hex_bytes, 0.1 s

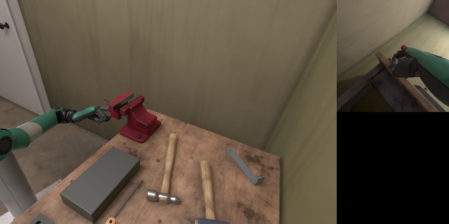R -247 608 752, 82 49 -30, 55 -81 18, 0, tips 45 96 117, 41 134 150, 7 50 80. Camera 1454, 5 55 83, 100 -8 0

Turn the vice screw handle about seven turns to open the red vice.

7E67DE803800800800FFF8008008007F480D801800800800
